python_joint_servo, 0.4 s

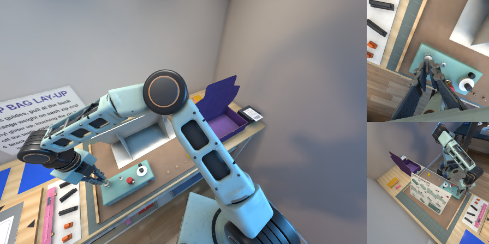R joints -50 56 63 89 -53 69 -146, 41 549 966, 0 0 -100, 100 -1 0, 8. Torso joints 392. Base. Camera -5 158 1525, 63 19 -75, 29 -96 0
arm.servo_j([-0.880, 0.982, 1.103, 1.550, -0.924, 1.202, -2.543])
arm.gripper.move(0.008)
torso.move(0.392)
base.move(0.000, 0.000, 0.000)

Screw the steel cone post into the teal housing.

arm.servo_j([-0.880, 0.983, 1.101, 1.554, -0.926, 1.197, -2.541])
arm.gripper.move(0.000)
